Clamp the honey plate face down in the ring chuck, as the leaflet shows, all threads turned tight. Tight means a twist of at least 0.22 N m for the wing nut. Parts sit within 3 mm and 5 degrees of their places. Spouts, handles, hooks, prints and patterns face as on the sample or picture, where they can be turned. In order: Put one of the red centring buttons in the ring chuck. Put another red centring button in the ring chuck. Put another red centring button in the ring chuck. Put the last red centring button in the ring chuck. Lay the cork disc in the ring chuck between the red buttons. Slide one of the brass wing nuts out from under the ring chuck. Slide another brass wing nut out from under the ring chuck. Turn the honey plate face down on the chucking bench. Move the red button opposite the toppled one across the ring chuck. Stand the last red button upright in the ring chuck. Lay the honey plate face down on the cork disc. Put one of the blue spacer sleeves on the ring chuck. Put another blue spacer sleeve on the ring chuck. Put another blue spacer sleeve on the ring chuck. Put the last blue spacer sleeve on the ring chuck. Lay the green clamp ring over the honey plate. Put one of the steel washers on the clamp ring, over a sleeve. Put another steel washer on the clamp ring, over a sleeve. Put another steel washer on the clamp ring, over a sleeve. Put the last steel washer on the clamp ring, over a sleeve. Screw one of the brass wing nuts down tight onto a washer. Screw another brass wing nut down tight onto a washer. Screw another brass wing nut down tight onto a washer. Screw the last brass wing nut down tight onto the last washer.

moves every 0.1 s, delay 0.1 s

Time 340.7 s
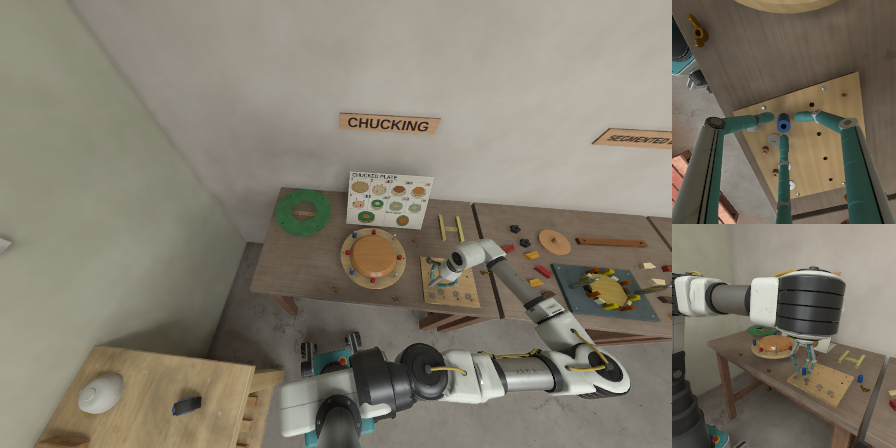C558 R606743327500600500581500559036t500476700i521512699m479512699e642653247 E490558

Rt500503500i498499500m502499500
R499499499t500509500i493496500m507496500
Rt500502500i498499500m502499500
Rt500506498i492496498m508495498
Rt500503500i498499500m502499500
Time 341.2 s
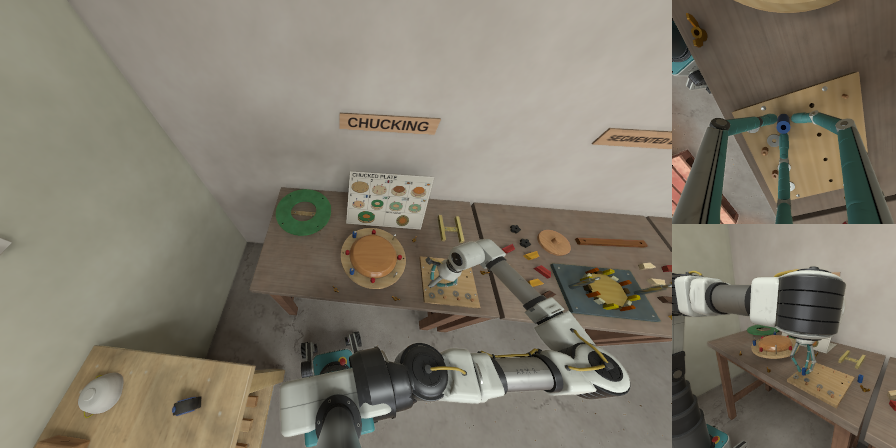C558 R606744327500600500581500559025t500482700i517510699m483510699e642653247 E490558

Ri497498500m504498500
Rt500503501i498499501m502499501
Rt500501500i501500500m500500501
Rt500506498i493496498m507496498
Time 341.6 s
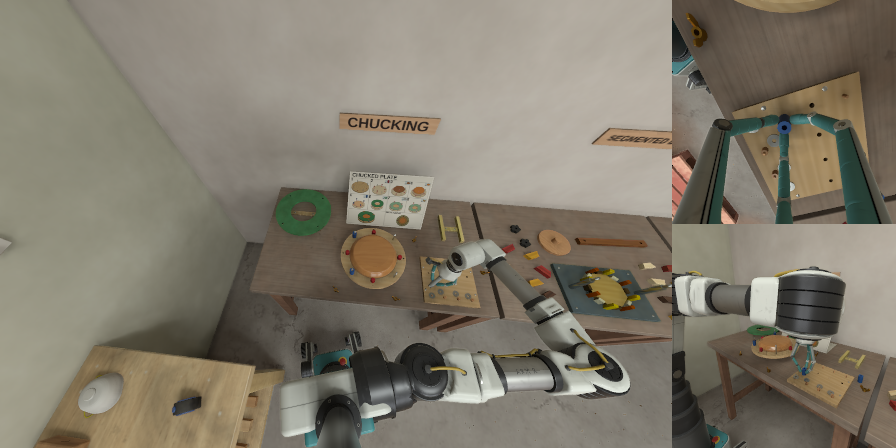C558 R606744327500600500581500559019t500485700i514508699m486508699e642653247 E490558

Rt500511496i486492494m514492494
Rt500514494i481489492m519489491
Rm517490492
hold
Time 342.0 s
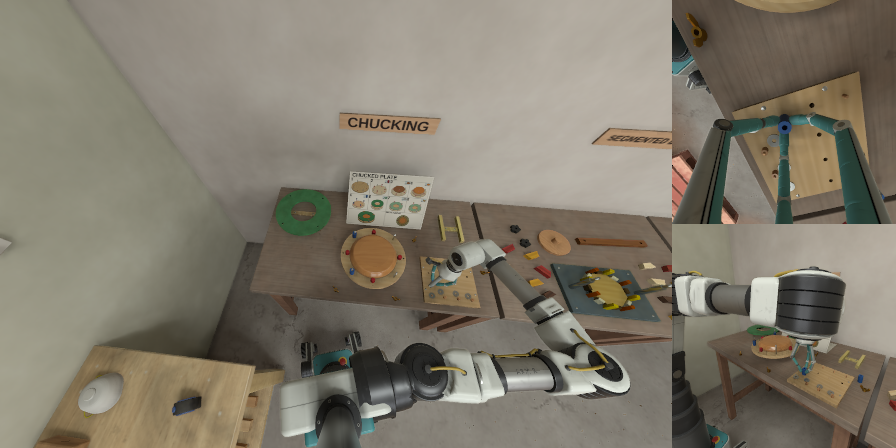C558 R606744327500600500581500559015t500487699i513508699m488507699e642653247 E490558

Rt500512496
hold
hold
R499490499e500504497
R498480500500501500500
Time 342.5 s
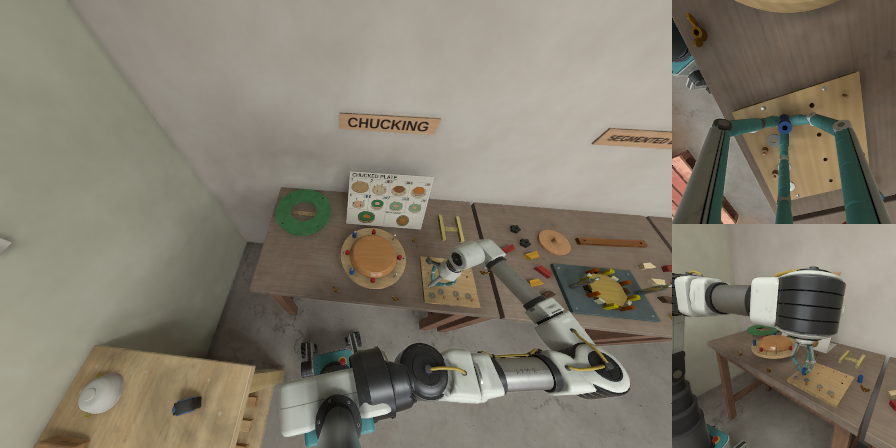C558 R606744327500600500581500559015t500487698i513508699m488507699e642653247 E490558

R492471506500504500500
R486466514500510500500
R474465529500518500500
R464467541500526500500
